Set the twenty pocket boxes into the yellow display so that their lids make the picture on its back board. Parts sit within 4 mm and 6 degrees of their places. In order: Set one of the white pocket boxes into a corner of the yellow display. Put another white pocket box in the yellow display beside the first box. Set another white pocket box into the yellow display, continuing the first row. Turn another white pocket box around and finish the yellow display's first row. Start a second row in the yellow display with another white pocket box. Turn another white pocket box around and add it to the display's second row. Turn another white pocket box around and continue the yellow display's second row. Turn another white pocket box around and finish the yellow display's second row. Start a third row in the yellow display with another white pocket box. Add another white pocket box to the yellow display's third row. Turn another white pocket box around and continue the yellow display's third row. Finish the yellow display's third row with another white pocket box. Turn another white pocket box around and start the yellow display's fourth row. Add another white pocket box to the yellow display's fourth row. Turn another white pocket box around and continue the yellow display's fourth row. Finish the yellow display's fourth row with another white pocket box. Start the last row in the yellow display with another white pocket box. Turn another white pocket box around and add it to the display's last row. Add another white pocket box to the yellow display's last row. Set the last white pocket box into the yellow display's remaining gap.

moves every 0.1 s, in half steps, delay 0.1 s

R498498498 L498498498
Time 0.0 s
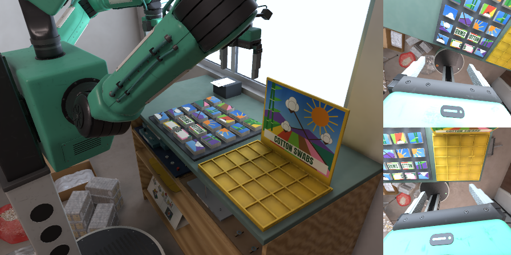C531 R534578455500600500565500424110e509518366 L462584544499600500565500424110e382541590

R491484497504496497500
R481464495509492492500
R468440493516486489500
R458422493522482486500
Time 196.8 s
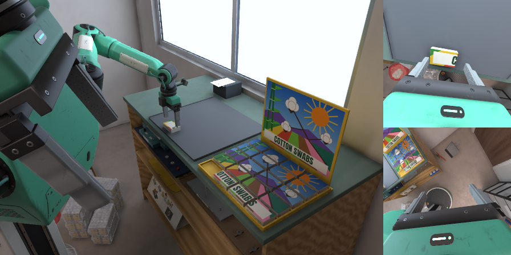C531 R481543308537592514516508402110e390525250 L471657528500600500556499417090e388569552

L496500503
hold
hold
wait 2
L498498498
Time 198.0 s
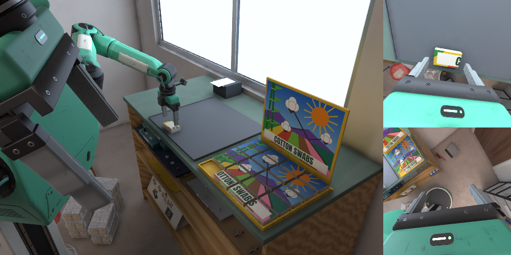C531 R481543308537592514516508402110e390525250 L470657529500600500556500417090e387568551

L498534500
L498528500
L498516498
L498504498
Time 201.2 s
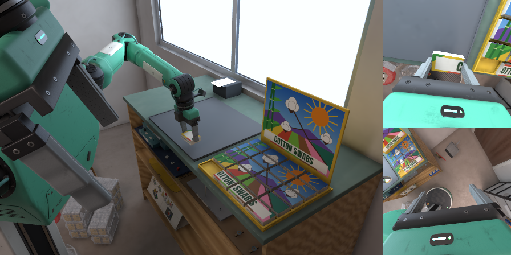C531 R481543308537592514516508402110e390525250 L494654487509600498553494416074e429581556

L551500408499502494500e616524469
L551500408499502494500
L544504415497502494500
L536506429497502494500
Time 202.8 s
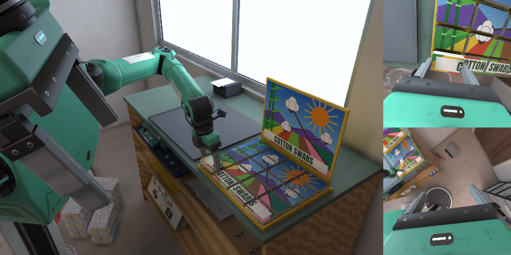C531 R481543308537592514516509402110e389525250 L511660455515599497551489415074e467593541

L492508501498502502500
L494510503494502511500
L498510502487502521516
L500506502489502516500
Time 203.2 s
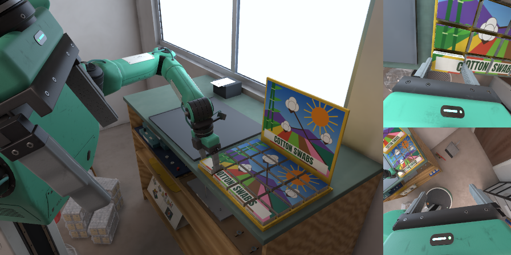C531 R481543308537592514516509402110e389525250 L510663456512599495551489415074e466593542

L500502502
hold
L498496498
L498480498
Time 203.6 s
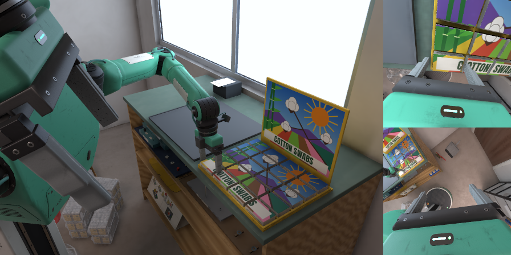C531 R481543308537592514516509402110e389525250 L511664456505599490551489415090e466593542

L498460500
L498428502
L497402507
L492402524502500502500e482462513
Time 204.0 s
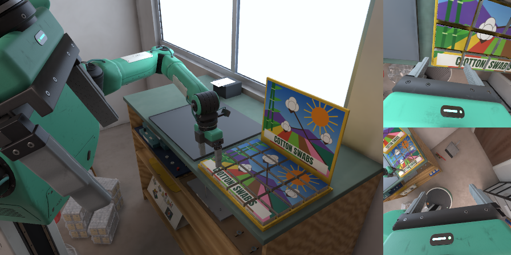C531 R481543308537592514516509402110e389525250 L511656456505599490551489415090e465591543

L487420543504500501520
L485448564505500503500
L480472581505500503500
L479488589505500503500
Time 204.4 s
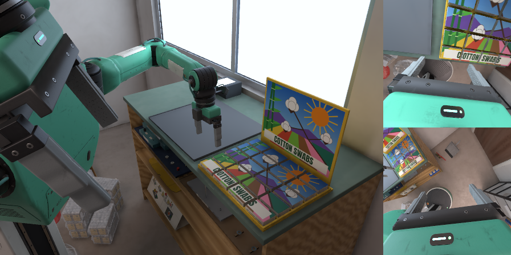C531 R481543308537592514516509402110e389525250 L509639464504600492551491414110e457584547

L478496591507500503500
L478500591507500503500
L479500589507500503500
L480498581507500503500
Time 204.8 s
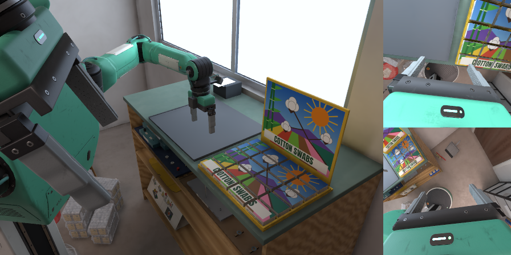C531 R481543308537592514516509402110e390525250 L505638483502600496551495414110e440582553

L482498570507500503500
L487498551
L491498530
L496498513
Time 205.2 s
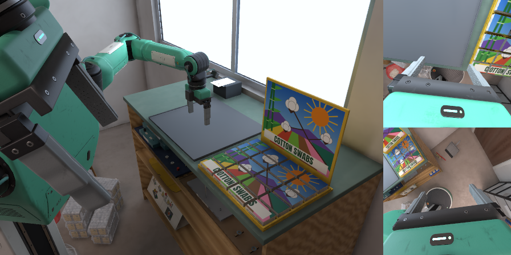C531 R481543308537592514516509402110e390525250 L501638498500600499551499414110e429580556

hold
hold
hold
hold
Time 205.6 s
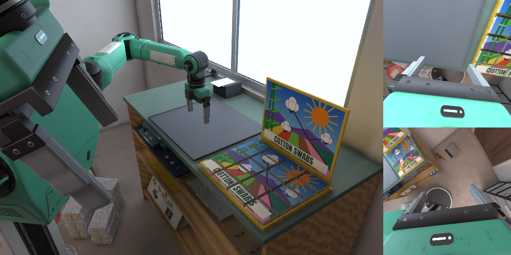C531 R481543308537592514516509402110e390525250 L501638500500600500551500414110e427580556

hold
hold
hold
hold
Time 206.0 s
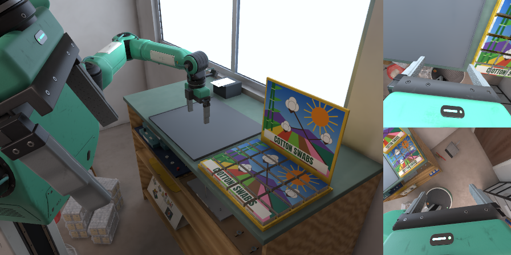C531 R481543308537592514516508402110e390525250 L501638500500600500551500414110e427580556

hold
hold
hold
hold
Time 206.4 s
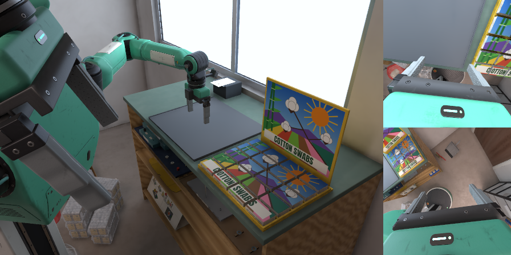C531 R481543308537592514516508402110e390525250 L501638499500600500551500414110e427580556

done
